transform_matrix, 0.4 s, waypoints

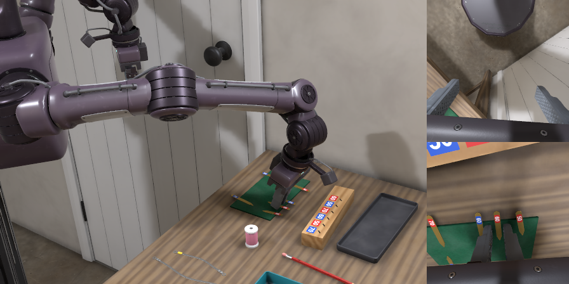R 589 -230 19, -22 26 -94, -76 -64 0, 16. L 307 20 238, 0 0 -100, 0 100 0, 110. Camera 230 -1342 808, 17 86 -47, 97 -23 -7
right matrix: 0.606 -0.764 -0.219 0.589 -0.718 -0.645 0.263 -0.230 -0.342 -0.002 -0.940 0.019; gripper: 0.016
left matrix: -1.000 0.000 -0.002 0.307 0.000 1.000 0.002 0.020 0.002 0.002 -1.000 0.238; gripper: 0.110

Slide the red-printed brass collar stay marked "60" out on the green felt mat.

right matrix: 0.606 -0.764 -0.221 0.597 -0.718 -0.645 0.262 -0.241 -0.343 0.000 -0.939 0.019
left matrix: -1.000 0.000 -0.001 0.307 0.000 1.000 0.002 0.020 0.001 0.002 -1.000 0.238
